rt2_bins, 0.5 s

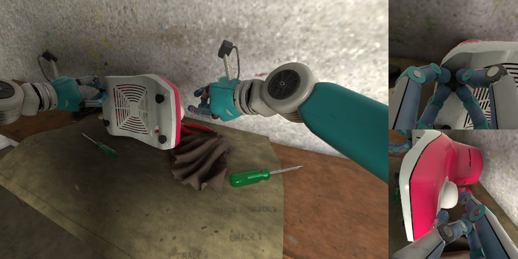R 525 211 155, 35 87 -34, 57 -49 -66, 0, tips 0 20 112, 18 0 130, 0 25 131, -18 0 130. L 503 495 140, 97 -9 -21, 13 -54 83, 13, tips 0 14 119, 13 0 120, 0 -13 119, -13 0 119. Head 26 31. Camera 158 40 327, 77 37 -52, 44 -90 0

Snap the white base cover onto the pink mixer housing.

0 128 128 128 128 128 128 255 128 128 128 128 128 128 128 128 128 128 128 128 127 128 128 128 128 128 255 128 128 128 128 128 128 128 128 128 128 128 128 128 128
